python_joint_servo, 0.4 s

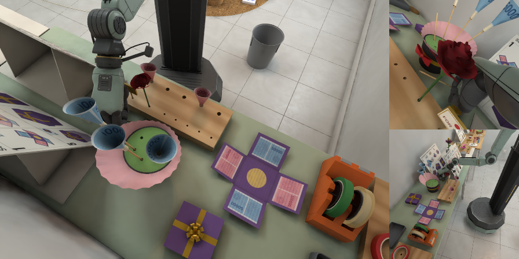R joints 12 7 79 15 -42 -20, 654 -59 798, 15 2 -99, 99 2 15, 0, tips 22 46 128, 25 63 130, 8 53 78, -13 50 70. Torso joints 749. Camera 944 165 1369, -46 -2 -89, -11 99 4
arm.servo_j([0.204, 0.129, 1.378, 0.267, -0.741, -0.347])
arm.gripper.move(0.000)
arm.move_thumb(0.022, 0.046, 0.128)
arm.move_index(0.025, 0.063, 0.130)
arm.move_middle(0.008, 0.053, 0.078)
arm.move_ring(-0.013, 0.050, 0.070)
torso.move(0.749)

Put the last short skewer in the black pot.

arm.servo_j([0.197, 0.087, 1.515, 0.189, -0.808, -0.265])
arm.move_thumb(0.023, 0.048, 0.127)
arm.move_index(0.025, 0.061, 0.129)
arm.move_middle(0.008, 0.053, 0.077)
